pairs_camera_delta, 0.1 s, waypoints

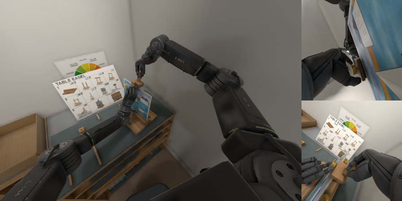R -62 -140 573, -13 79 59, -71 -50 50, 1, tips 11 31 104, 18 42 104, 2 49 106, -11 40 103, -23 42 92. L -102 -82 578, -2 -95 32, -60 27 75, 28, tips 13 -12 105, 12 -67 105, 5 -37 62, -8 -34 56, -18 -33 49. Base. Head -20 45. Camera 649, 0 -70 -71

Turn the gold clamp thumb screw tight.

R: position x=-1 y=+0 z=+1 rotation rx=+0.3 ry=-0.9 rz=+0.0 grip=-1 thumb thumb_x=+4 thumb_y=+20 thumb_z=-8 index index_x=-1 index_y=-8 index_z=-4 middle middle_x=+2 middle_y=-9 middle_z=-4 ring ring_x=+0 ring_y=+1 ring_z=+0 little little_x=+0 little_y=+1 little_z=+0 | L: position x=-1 y=+0 z=+0 rotation rx=-2.8 ry=+1.2 rz=-2.6 grip=-6 thumb thumb_x=+0 thumb_y=-6 thumb_z=-1 index index_x=+1 index_y=+6 index_z=+0 middle middle_x=+0 middle_y=+0 middle_z=+0 ring ring_x=+0 ring_y=+0 ring_z=+0 little little_x=+0 little_y=+0 little_z=+1 | base forward=+0 left=-1 turn_left=+0.0 | head pan=+0.3 tilt=+0.0
